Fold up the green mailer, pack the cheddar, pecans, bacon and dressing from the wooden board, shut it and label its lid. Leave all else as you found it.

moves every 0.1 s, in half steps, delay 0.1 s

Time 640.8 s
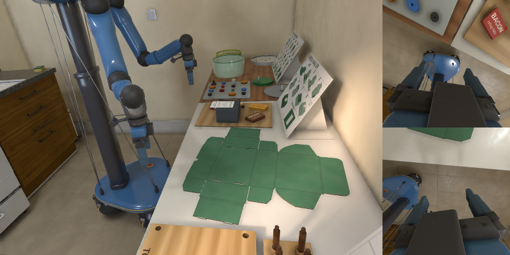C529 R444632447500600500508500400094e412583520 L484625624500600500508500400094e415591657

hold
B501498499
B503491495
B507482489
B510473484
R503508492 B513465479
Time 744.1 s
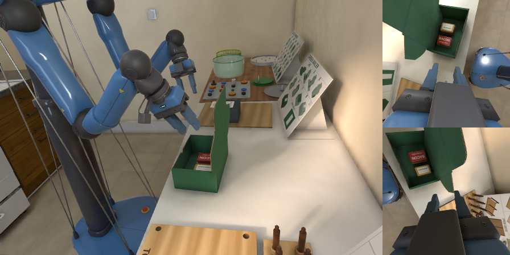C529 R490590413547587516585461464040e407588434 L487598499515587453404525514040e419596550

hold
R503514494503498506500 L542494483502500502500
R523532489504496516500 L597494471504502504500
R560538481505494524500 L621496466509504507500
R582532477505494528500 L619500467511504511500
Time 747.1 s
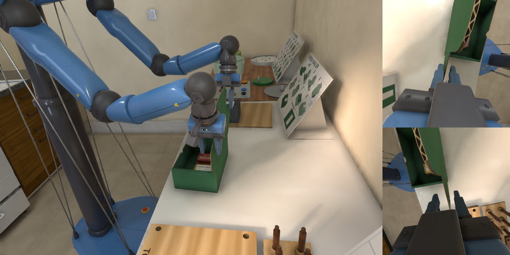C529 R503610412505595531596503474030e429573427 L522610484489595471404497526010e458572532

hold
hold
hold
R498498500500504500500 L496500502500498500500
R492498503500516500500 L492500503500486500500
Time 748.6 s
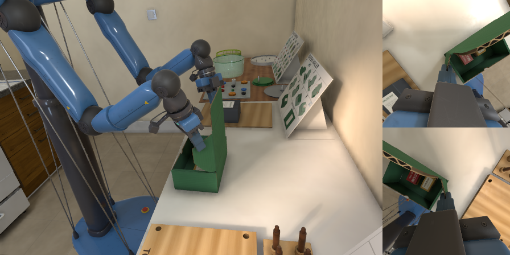C529 R495610418530594514547498412002e411588438 L513610483518595474415502447002e439586535

R492500519502554498500 L482502486498446498500
R494500521502552496500 L484502486496448498500
R496500521502550496500 L486502485496452498500
R498500518502546498500 L488502485498454498500
R500500518502544498500 L490502485498456498500
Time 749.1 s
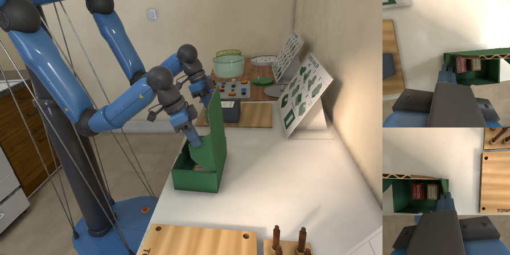C529 R493610423536593496492499400002e403592445 L508610479533593485455501410002e432588533

R500500516502538498500 L492502487496462498500
R497502512502530496500 L493502489496470496500
R487508511498518484500 L483510496494482485500
R475514511493506471500 L474516505491494471500
R465522512490500463500 L465524510490500463500
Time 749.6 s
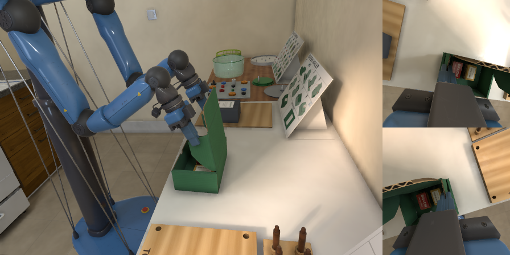C529 R492611426540591486465501406002e398594449 L506611477541591492482500402002e428589532

R463526512487498459500 L463528510487500459500
R465530510487498459500 L465532510487500457500
R471532509487498457500 L469536510489502457500
R475534507487500459500 L475538509489502459500
R479534506488500463500 L479538506490500461500
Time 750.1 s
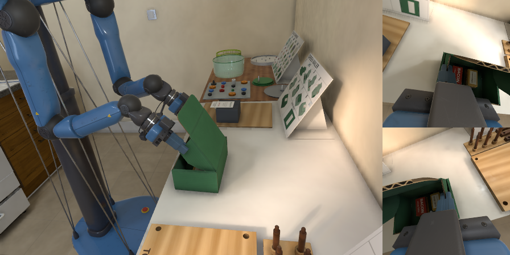C529 R482620429574563477466505406002e364597455 L496619479575563483481496402002e406597550

R482532504490500467500 L483534506490500465500
R484530504493500471500 L484532504490500469500
R488526503493500475500 L488530503493500473500
R492522503494500481500 L490526503494500479500
R496512504497500490500 L494516503497500488500
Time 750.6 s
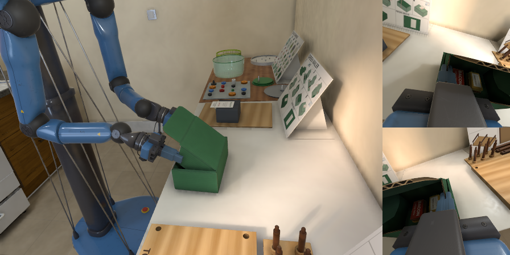C529 R478628430590535472468507405002e348594457 L492627480591536478479493402002e398598561

R498504502500500498500
hold
hold
L500500500500500500500
hold
hold
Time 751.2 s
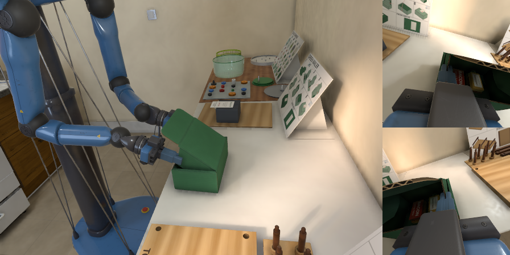C529 R478629430591532472469507405002e347594457 L491628480592533478479493402002e398598562

hold
R500500502500500500516 L500500500500500500516
hold
hold
hold
hold
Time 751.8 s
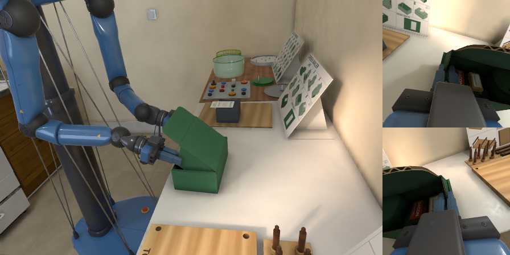C529 R478629431591532472469507405017e347594457 L491628480592533478479493402018e398598562

hold
hold
hold
hold
hold
R496500502
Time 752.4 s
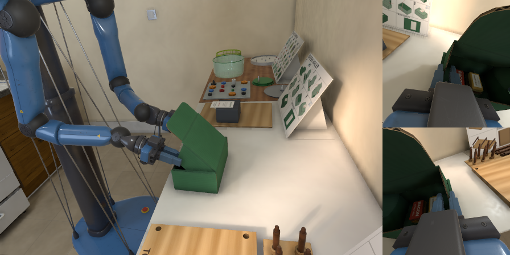C529 R478629431591532472469507405018e347594457 L491628480592533478479493402018e398598562

hold
R498498500
hold
hold
R481490506500500502500 L479490506500500502500
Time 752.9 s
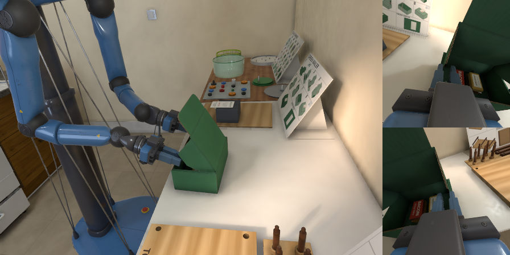C529 R477629431591532472469507405018e347594457 L491628480592533478479493402018e398598562

R459480515500500504500 L457482513502500504500
R450474518501500506500 L449476514502500504500
R451474510499500508503 L451476516497498508518
R454486485489504523500 L467488528481490526500
R457500459481508542500 L483500542465480546500
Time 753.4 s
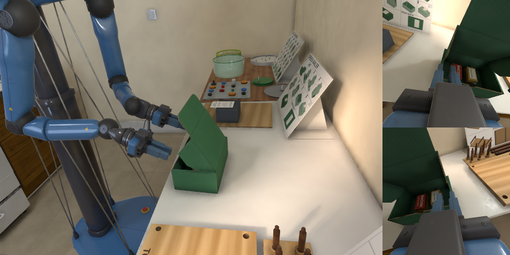C529 R466623433588538471468504405018e337591457 L480623484590539479481490402018e395597568

R465504443480504551500 L493500545458474555500
R477504438484500552500 L497496543456474555500
R489502439490494551500 L500488538454474553500
R502502443496486551500 L506480532453474550500
R516502448500476550500 L512472521453478546500
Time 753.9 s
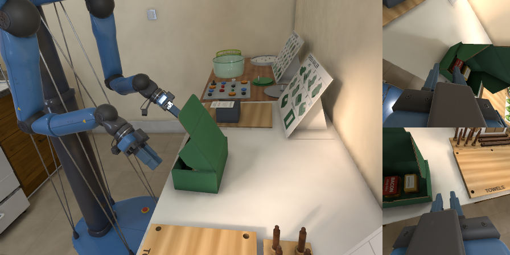C529 R459624418563569465475475406021e344593462 L479622496567570474520450416036e390596571

R527502451503466548500 L517468512453482544500
R529500452511454545500 L521464508452486542500
R529500456517446544500 L523462504452490538500
R528498461523436544500 L522462500452496536500
R522496465529434541500 L522460498451502534500
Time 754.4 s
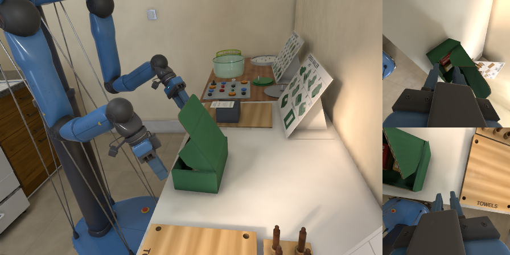C529 R466625406536593493526483405021e377598451 L484612499543574448554433449036e391597563

R512494479521458524500 L521458494451508532500
R503496494507484507500 L521456490449512530500
R496498502500498502500 L518454484449520530500
L516452478447526532500
L513454470446532536500
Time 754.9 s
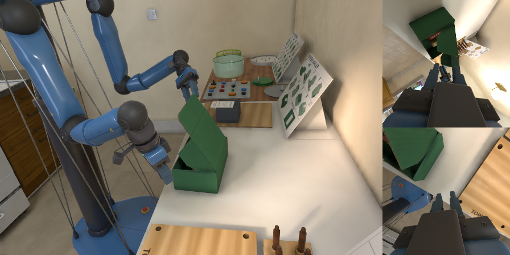C529 R468624402521597512551500414021e395594438 L490600496514549414570434474036e405598557

R502502500 L511460469448536538500
L508474481468524524500
L503490494
L496496498498500500500
L494498501
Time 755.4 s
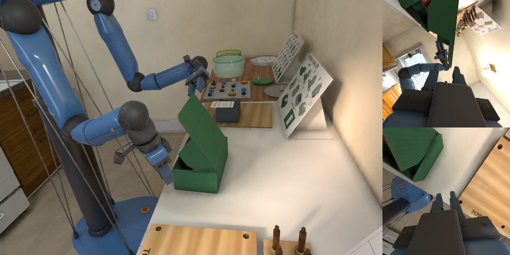C529 R469624402521597512551500414021e395594438 L492593491488522403579443478036e421595556

hold
hold
hold
R502500498 L502502498
R502500498 L500502498
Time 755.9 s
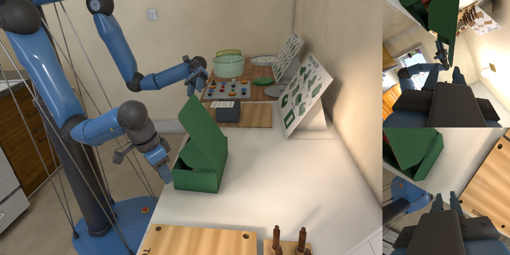C529 R469624402521597512551500414021e394594438 L492593491489521403579442478036e420595556

hold
hold
hold
hold
L505500471503500506500
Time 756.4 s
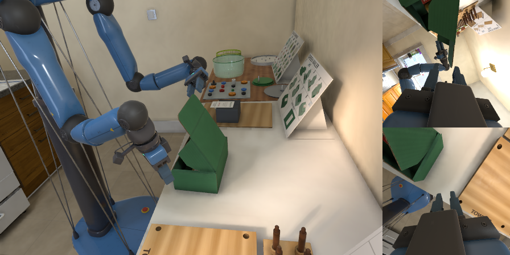C529 R469624402521597512551500414021e395594438 L492593491489521403579442478036e420595556

L508498443503498512500
L507498435503498512500
L505500441503498510500
L501504452
L496506464500500502464
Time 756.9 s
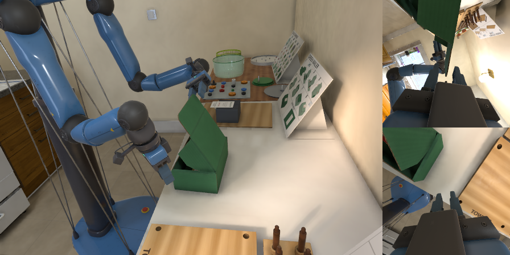C529 R469624401521597512551500414021e395594438 L493594476488523403584450478036e424594552

L496504482
hold
hold
hold
hold
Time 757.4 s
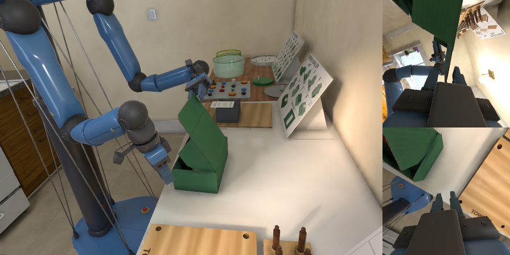C529 R469624402521597512551500414021e395594438 L493595473488523403584451478035e424594551

hold
hold
hold
hold
L498502500498500496500
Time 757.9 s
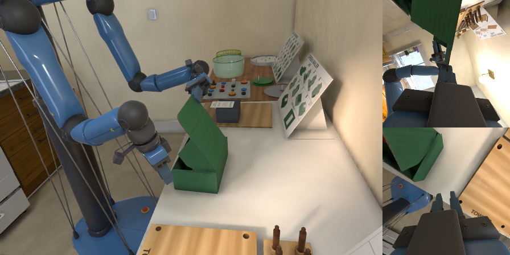C529 R469624402521597512551500414021e395594438 L493594473488523403584450478002e424594551

L488512501494500479500
L478522504489500459500
L473530507486500451500
L473530507486500449500
L474530505486500449500
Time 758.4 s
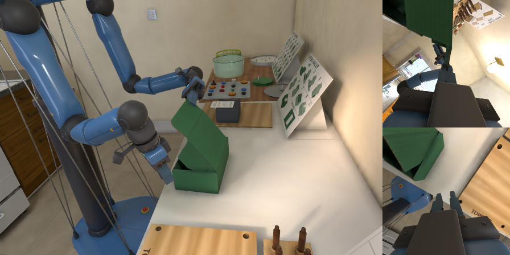C529 R469624402521597512551500414021e395594438 L488599474493518402565426482002e417596553

L474528505486498447500
L477526507486498447500
L479526506486500447500
L484526504486500447500
L488528503486500447500
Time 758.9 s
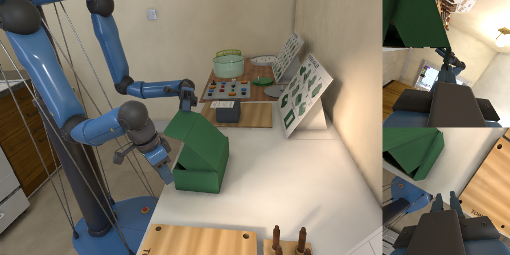C529 R469624402521597512551500414021e395594438 L482607476500506400523403494002e406598556

L492526501486500447500
L492528501486500447500
L494526501486500447500
L496526500486500447500
L500524500488500447500
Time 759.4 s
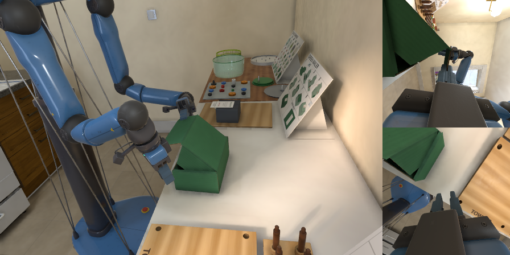C529 R469624402521597512551500414021e395594438 L480615476500493400474404507002e405598557

L502522500488500449500
L506522499486500449500
L506524497486500447500
L506522497488500447500
L504520500488500451500
